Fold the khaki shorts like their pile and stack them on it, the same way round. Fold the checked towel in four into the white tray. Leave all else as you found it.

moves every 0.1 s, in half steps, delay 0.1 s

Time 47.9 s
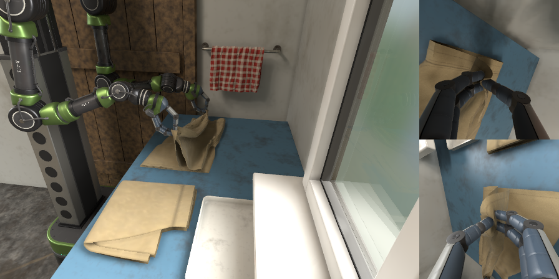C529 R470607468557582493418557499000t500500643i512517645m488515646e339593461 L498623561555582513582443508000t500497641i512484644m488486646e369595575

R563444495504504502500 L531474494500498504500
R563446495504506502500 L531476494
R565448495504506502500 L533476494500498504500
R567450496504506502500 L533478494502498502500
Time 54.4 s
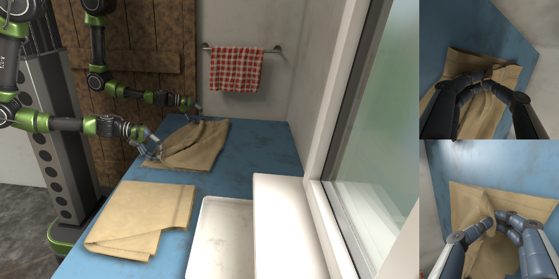C529 R451639471567573492426567492000t500500643i512517645m488515646e321586453 L490639562568573506573432506000t500497641i512484644m488486646e357593577

R490498497 L485498504
R490498497 L483500506
R492498499 L483500506
R492498499 L485500506
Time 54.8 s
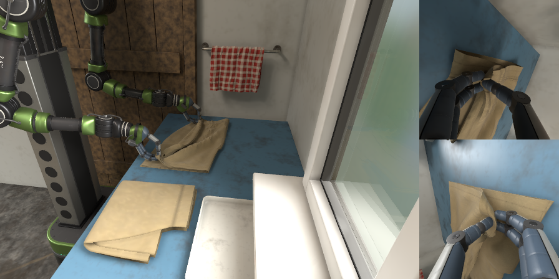C529 R450639471567573492426567492000t500500643i512517645m488515646e320585453 L488639563568573506573432506000t500497641i512484644m488486646e355593578

R492500499 L487498505
R492500499 L489498505
hold
hold
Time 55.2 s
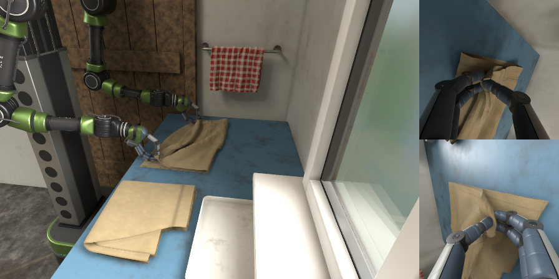C529 R449639471567573492426567492000t500500643i512517645m488515646e319585453 L486639564568573506573432506000t500497641i512484644m488486646e353592578

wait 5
L500500502
hold
hold
hold
R498498500i500480492 L498498500t500480486
R498496500t500513491i500486495m500483493 L498496500t500490493i500512496m500517493
R498494500t500492499i500498499m500497498 L498494500t500511501i500501500m500502498
R496492500t500477502i500506501m500508500 L496492502t500526504i500493502m500491500
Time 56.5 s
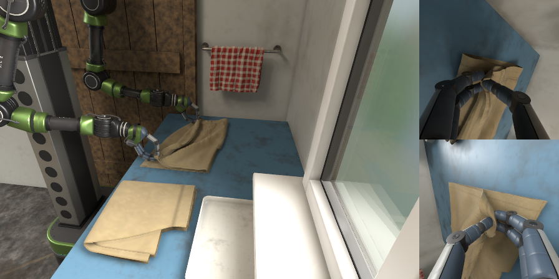C529 R449639471567573492426567492000t500500643i512517645m488515646e319585452 L486639564568573506573432506000t500497641i512484645m488486646e353592578

R496492500t500475503i500508502m500511501 L496492502t500528505i500491502m500488501
R494492501i500508502 L494492501t500522503m500488501
R492494501t500492501i500504501m500505501 L492494501t500509501m500495501
R486496502t500499500 L488494501t500501500
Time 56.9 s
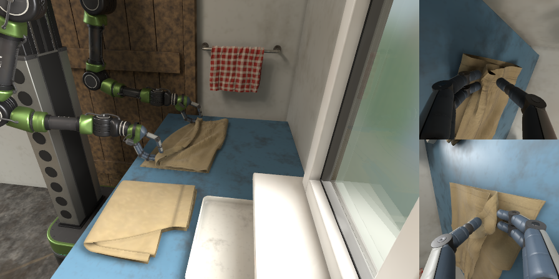C529 R448638471567573491426567492030t500476645i512523646m488523647e318584452 L486638564568573506573432506030t500524645i512477646m488477646e352592578

R480496502t500501500 L480496502
R473498503 L473498503
R467498504 L465500504
R461500506 L461498506
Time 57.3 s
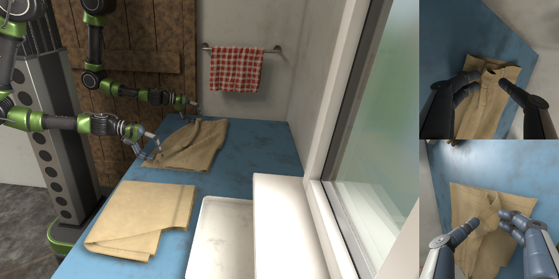C529 R446637471567573492426567492032t500475645i512524647m488524647e316583450 L483637564568573506573432506033t500525645i512476646m488476647e350591579

R455498507 L457496507
R451496506 L453496507
R451490506 L451490506
R451484506 L449486506
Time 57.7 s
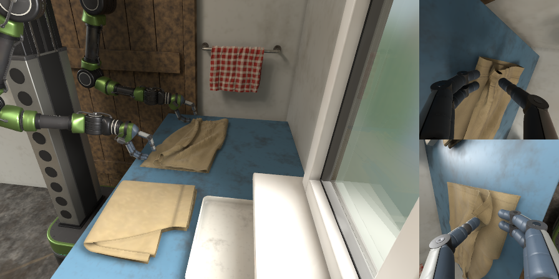C529 R439637472567573492426567492032t500475645i512524647m488524647e313580445 L477637565568573506573431506032t500525645i512476646m488476647e344589580

R455478505 L453478507
R459474505 L459474507
R467472504 L467470504
R475470503 L475472503
